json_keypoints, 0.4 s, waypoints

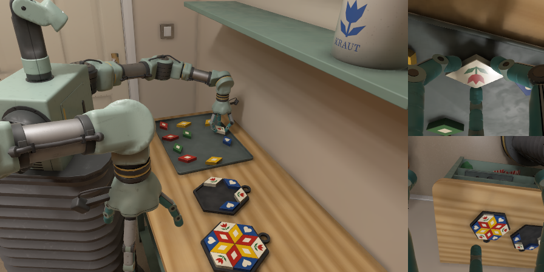R 355 -372 284, 0 0 -100, 0 100 0, 142, tips 0 -82 147, 71 41 147, -71 41 147. L 551 516 33, 1 0 -100, 92 -39 1, 42, tips 0 29 146, 25 -14 146, -25 -14 147. Base. Camera 468 -773 749, 0 86 -51, 100 2 4
{"right": {"points": [355.0, -371.9, 404.5, 354.7, -452.9, 284.4, 355.0, -290.8, 284.5], "thumb": [0.0, -81.8, 146.7], "index": [70.7, 40.8, 146.7], "middle": [-70.7, 40.8, 146.7]}, "left": {"points": [550.7, 515.9, 153.3, 579.9, 503.9, 33.5, 523.1, 527.9, 33.1], "thumb": [0.0, 28.7, 146.3], "index": [25.2, -14.2, 146.0], "middle": [-25.3, -14.4, 146.5]}, "base": [0.0, 0.0, 0.000]}

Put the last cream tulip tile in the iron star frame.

{"right": {"points": [354.6, -372.3, 404.5, 354.5, -453.2, 284.4, 354.7, -291.1, 284.6]}, "left": {"points": [535.8, 358.4, 187.5, 558.3, 351.1, 67.5, 513.2, 365.3, 67.5], "thumb": [0.0, 24.4, 144.7], "index": [19.2, -13.2, 145.0], "middle": [-17.5, -9.9, 144.0]}, "base": [0.0, 0.1, 0.000]}
